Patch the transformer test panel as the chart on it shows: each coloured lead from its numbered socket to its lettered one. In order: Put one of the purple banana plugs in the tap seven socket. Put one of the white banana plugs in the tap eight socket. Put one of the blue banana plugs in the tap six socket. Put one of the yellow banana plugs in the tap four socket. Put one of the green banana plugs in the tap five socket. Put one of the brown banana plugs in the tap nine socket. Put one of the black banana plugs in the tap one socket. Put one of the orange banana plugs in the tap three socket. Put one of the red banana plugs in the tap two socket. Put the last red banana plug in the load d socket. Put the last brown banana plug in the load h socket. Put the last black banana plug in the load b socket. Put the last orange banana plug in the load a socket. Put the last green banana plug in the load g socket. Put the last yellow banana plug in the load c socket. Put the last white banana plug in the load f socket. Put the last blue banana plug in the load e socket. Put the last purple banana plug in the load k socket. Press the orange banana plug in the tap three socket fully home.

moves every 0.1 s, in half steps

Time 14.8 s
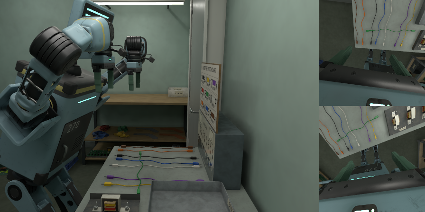C511 R449531479499600500483500401110e436495405 L472536542500600500483500401110e465500617

hold
B500499500
B501497501
B502493502
B503490502
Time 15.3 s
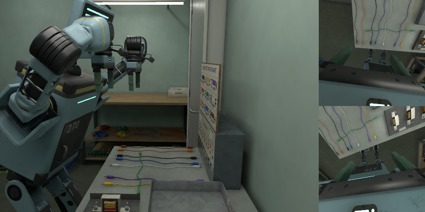C511 R449531478500600500484500401110e436495404 L472536541500600500483500401110e465500616

B503486502
B504483503
B505480504
B506477505
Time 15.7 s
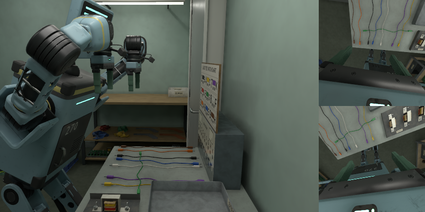C511 R450531471500600500485500401110e438495397 L472536535500600500484500401110e464500609

B507474506
B507472506
B508470506
B508468507
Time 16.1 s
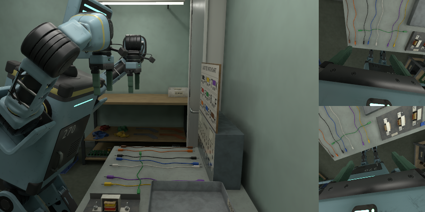C511 R452531460500600500486500401110e441495386 L473536524500600500486500401110e464500598

B509465508
B509464508
B510463507
B510462508
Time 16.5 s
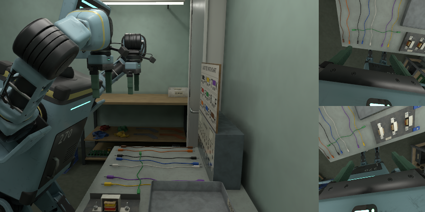C511 R454531448499600500488500401110e445495372 L474536512500600500488500401110e463500584

B510460508
B510460508
B510460508
B510461509
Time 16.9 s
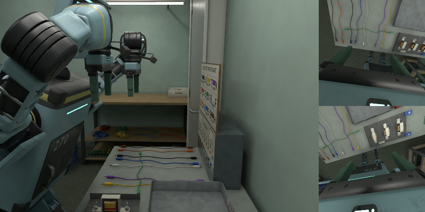C511 R458531430500600500491500400110e450495355 L476536495500600500491500400110e463500569

B510461508
B510462508
B510463508
B509464508
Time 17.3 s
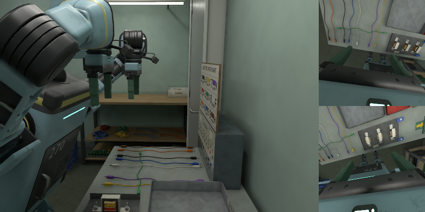C511 R462531415500600500494500400110e456495340 L478536480500600500493500400110e463500554

B508466507
B508468506
B508470506
B507472506
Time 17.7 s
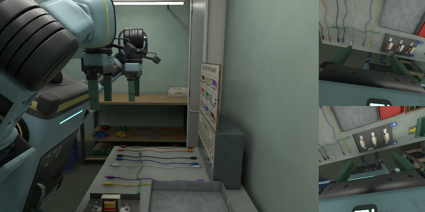C511 R465531402500600500495500400110e460495327 L480536467500600500495500400110e463500541

B506475506
B506478505
B505481504
B504484503
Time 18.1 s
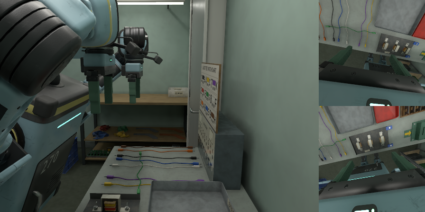C511 R467531393500600500497500400110e464495318 L481536459500600500497500400110e464500532

B503487502
B503490502
B502494502
hold
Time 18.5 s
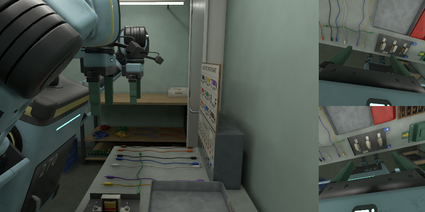C511 R469531389499600500498500400110e466495314 L482536455500600500497500400110e464500528

hold
hold
hold
hold
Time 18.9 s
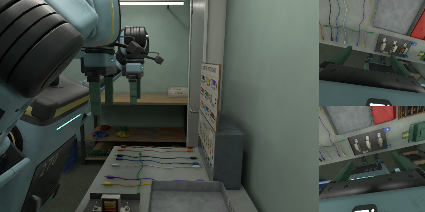C511 R468531389500600500498500400110e466495314 L482536455500600500497500400110e464500528

hold
hold
L513516506499500496495
L528534511501500492482
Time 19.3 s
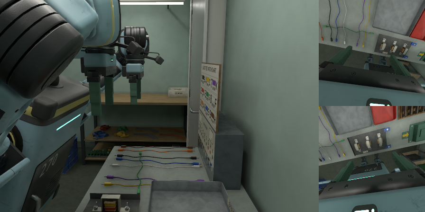C511 R468531389500600500498500400110e466495314 L483537455501600500497500400110e464501528

L548558520500502487500
L565576528499502483483
L573586533499502479500
L575588533499502477487e498548533
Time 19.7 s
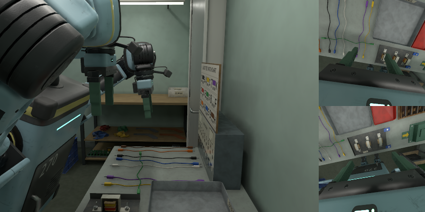C511 R469531389499600500498500400110e466495314 L496552461512599500496500400079e466510534

L575590533499502477500e497548528
L576590531497504476487e498554527
L576592531497504476500e498558527
L577590534497502476487e498554520
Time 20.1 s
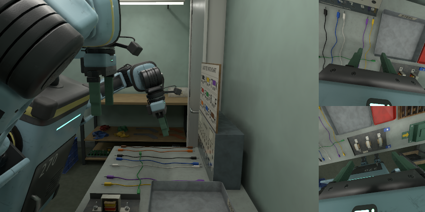C511 R469531389500600500498500400110e466495314 L512572468529596498494500400053e465521540

L500500500500500500500
hold
hold
hold
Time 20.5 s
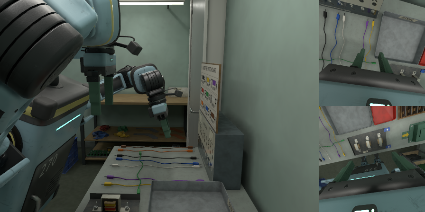C511 R468531389500600500498500400110e466495314 L512572467529596498494500400040e465522540

hold
R503500499500500500492 L504502501500500500485
R509504478 L513516504499500496500
R520508452499500502477 L530536512499500491500
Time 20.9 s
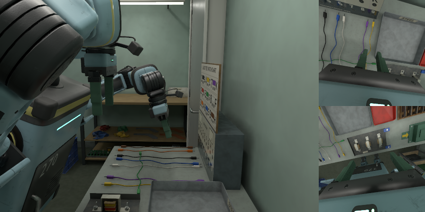C511 R469531388500600500498500400102e465496313 L513574468530595498494500400025e466523540

R537514420501500504500e486544434 L554560522499500485500
R548518394500500506479e474556418 L572582530499500479500
R552522380499502508500e466560417 L578594532499502479500
R553522377499502508478e464562425 L577600530498502480500
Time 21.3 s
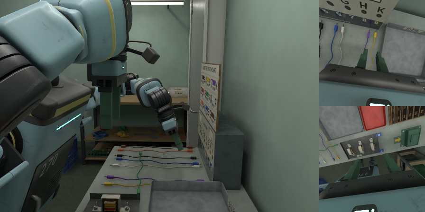C511 R478535367495600501497500400067e461507297 L527590474542591497493500400025e466532542

R555520377500500506500e454548434 L573602522499500483500
R555522377498500506479e452536446 L565602513500500487500
R555520379498500506500e458532456 L549582506
R550520386499500504490e460518468 L531556502499500497500
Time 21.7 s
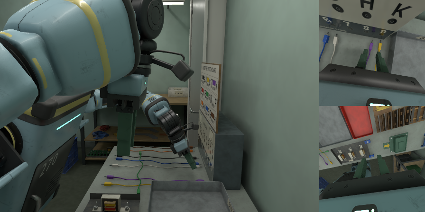C511 R490539341490599501497500400032e451516285 L540610477549587497493500400025e470541540

R540516412499500504500e468502481 L515528499
R526508441e478494491 L506510500
R514502471
R505500491500500500500
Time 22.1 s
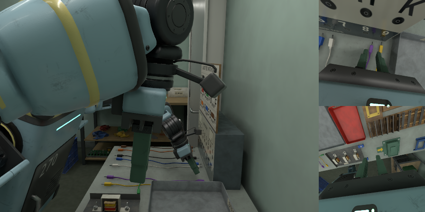C511 R496542327488599501497500400025e446517282 L542614477550587496493500400025e471543539

hold
hold
hold
hold
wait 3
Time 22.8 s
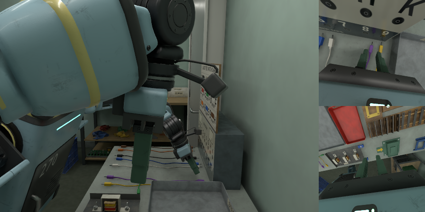C511 R496542327488599501497500400025e446517282 L542614477550587496493500400025e471543539

L506518502
L513538504500502500500
R502500501 L514546502
L510542501
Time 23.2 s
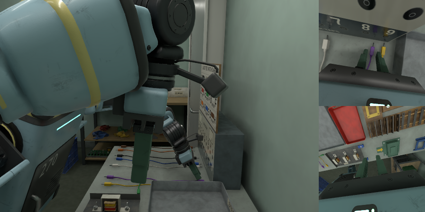C511 R496542327488599501497500400025e446517282 L545621477550587496491500400025e473546537

L506530500e507508492
L502518501500500500475
L500508500
hold
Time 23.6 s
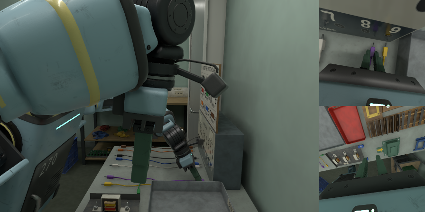C511 R496542327488599501497500400025e446516282 L545624477550586496491500400011e474547536

hold
L493478508
L487454525500498500500
L489444564501494498500
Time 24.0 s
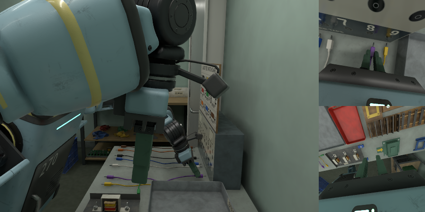C511 R496542327488599501497500400025e446516282 L544618481550586496493500400011e471545539

L491458596500492500500e439480551
L508474585498492499500e455484536
L523488552
L523494520
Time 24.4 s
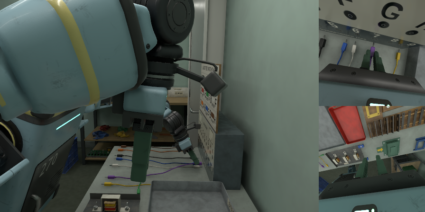C511 R496541327488599501497500400025e446516282 L546613497551586498497499400011e462542546

L509500505502498501500
hold
hold
hold
hold
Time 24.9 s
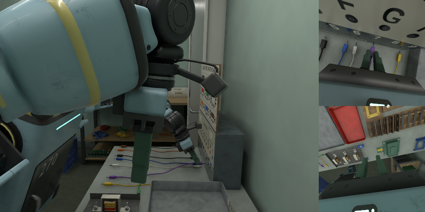C511 R496542327488599501497500400025e446516282 L546613497550586499498500400011e463542546

R500500500 L504500499
L509500499
L511500499
L511500499
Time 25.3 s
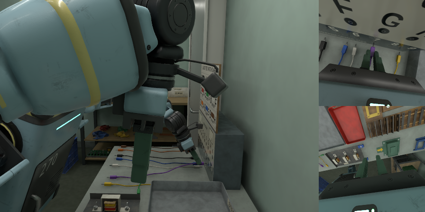C511 R496542327488599501497500400025e446516282 L548613497550586499498500400011e464542545

L511500499
L513500500501500498500
hold
L505500504
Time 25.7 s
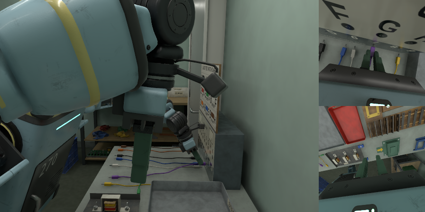C511 R496542327488599501497500400025e446516282 L550613496551586499497500400011e465543544

L503500503
hold
hold
L511500504
L520500502
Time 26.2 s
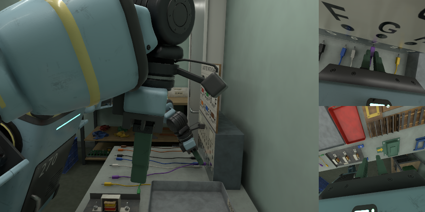C511 R496541327488599501497500400025e446516282 L550613496551586498497500400011e465543544

L525500502
L528500503
L524500504
L522500503
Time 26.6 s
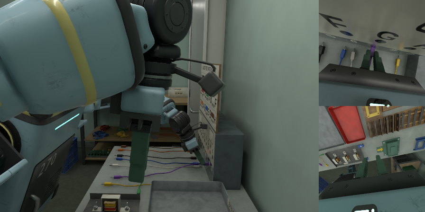C511 R495541327488599501497500400025e446516282 L552613496549587499497500400011e467543542

L511500504
L501500504
L499500504
hold
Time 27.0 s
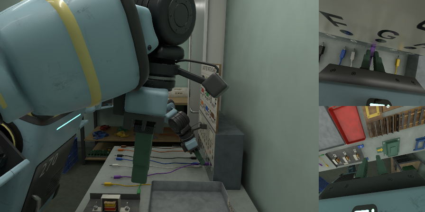C511 R496542327488599501497500400025e446516282 L552614496550586498497500400011e466543543

hold
hold
L499500502501500498511
hold
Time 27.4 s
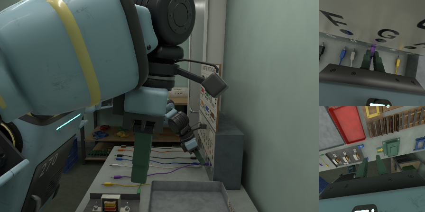C511 R496542327488599501497500400025e446516282 L552614496551586498497500400016e466543543

hold
L500500500
L498498499
L485488499
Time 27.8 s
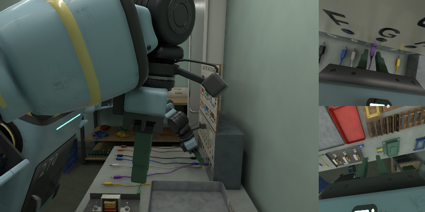C511 R496542327488599501497500400025e446516282 L551613496551586499497500400022e466543544

L472476503500500500503
L460466518500498500500e465484524
L458466537
L472488565499494502500
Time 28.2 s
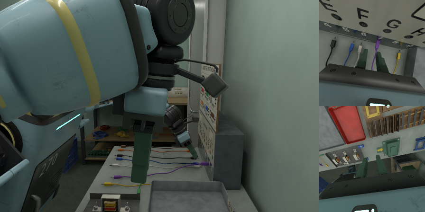C511 R496542327488599501497500400025e446516282 L543607502551586499499500400025e458540549

L488514580499492502500
L500530559499494502500
L501536521499496502500
L501524503
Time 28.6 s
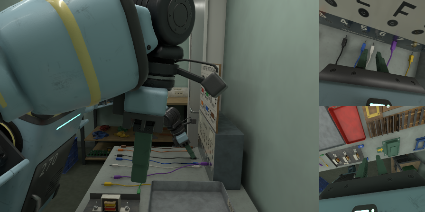C511 R496542327488599501497500400025e446516282 L543613512550587501503499400025e453543552

L501510498
hold
hold
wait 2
L507520498502504501500
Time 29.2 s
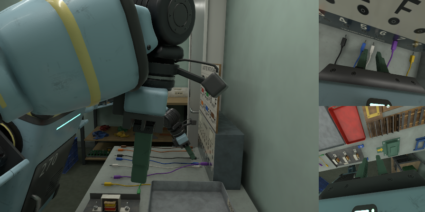C511 R496542327488599501497500400025e446516282 L543613512550587501503499400025e453543552

L513540498502508501500e518506491
L513550500502508501500e521508488
L511544499
L506530500501502498500
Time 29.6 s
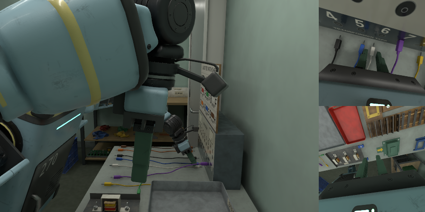C511 R496541327488599501497500400025e446516282 L545622511550587500498501400025e457545550

L500522500500502500475
L500508500
L500504500
hold
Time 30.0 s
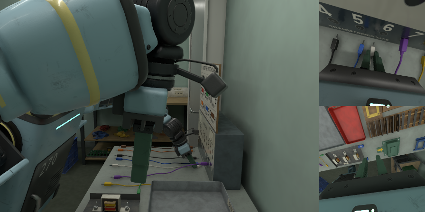C511 R496542327488599501497500400025e446516282 L545625511550587499497501400011e458546549

hold
L497482501
L494458500
L491424495
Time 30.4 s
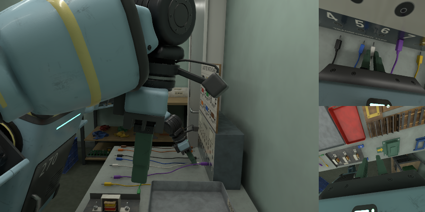C511 R496542327488599501497500400025e446516282 L545619511550587499497501400011e456545550

L488408485
L484424453498498499500e497472501
L484454415e526476485
L487480393e547486471
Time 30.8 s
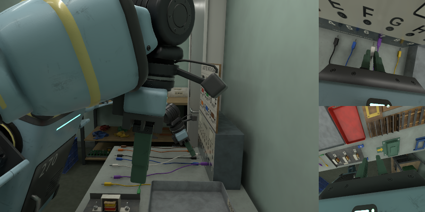C511 R496542327488599501497500400025e446517282 L541605499550586499498500400011e456540550

L490498389e559494461
L501532420e555506461
L514558456498502499500e542520470
L527546483
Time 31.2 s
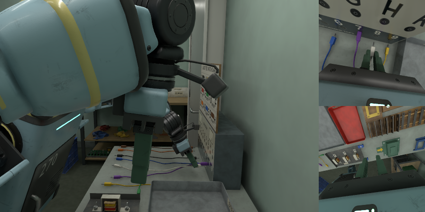C511 R496542327488599501497500400025e446517282 L543612484550586499498500400011e467541542

L528520497
L519502500
hold
hold
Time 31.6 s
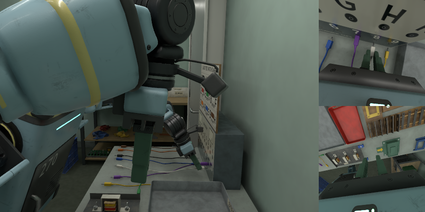C511 R496542327488599501497500400025e446516282 L546613484551586498498500400011e470542540

hold
hold
L504502501
L508502501
L511500499502500501500
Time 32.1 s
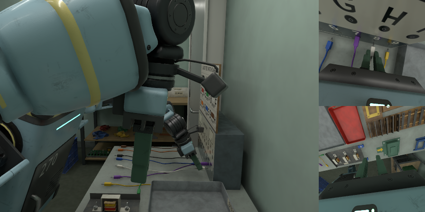C511 R496542327488599501497500400025e446517282 L547614484551586499498500400011e470542540

L511500499
L511500499
L510500501
L510498501
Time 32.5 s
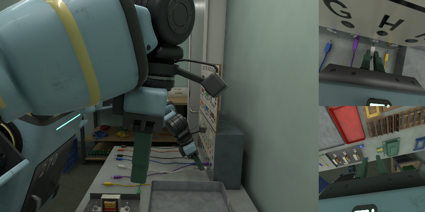C511 R496542327488599501497500400025e446517282 L549614484550587499497500400011e471542539

hold
hold
L512498502
L520498502
L527498502
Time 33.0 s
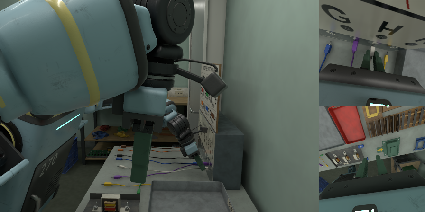C511 R496541327488599501497500400025e446516282 L550614484550587499497500400011e472542538

L528498503
L525498502499498496500
L520498502
L509498503
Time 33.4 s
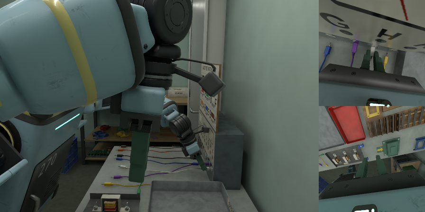C511 R495541327488599501497500400025e446517282 L551614483549587499498500400011e473543537

L499498504
L497498503
hold
hold
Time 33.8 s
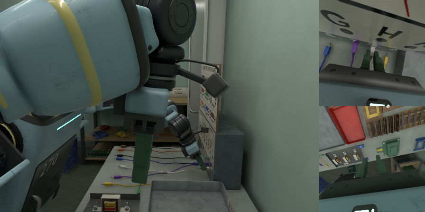C511 R496542327488599501497500400025e446517282 L551614483551586498498500400011e472543538

L497498501501498498511
hold
L497498501502500501500
hold
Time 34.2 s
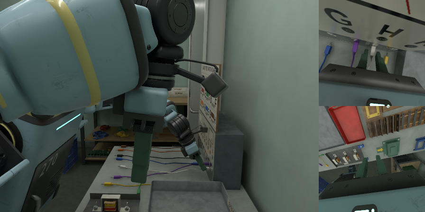C511 R496541327488599501497500400025e446516282 L551613484551586499498500400022e472543538

L492494499500500500500
L477480501e485486514
L464468513500500500503e470480526
L458464537500502500500e451484541
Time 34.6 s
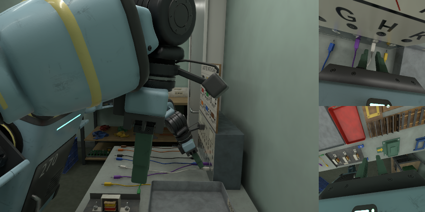C511 R496542327488599501497500400025e446517282 L546610485551586499498500400023e469541541

L469470570500504500500e436492548
L487484603500508500500e427500550
L500502620499510502500e429506544
L502526621501508503500e443514532
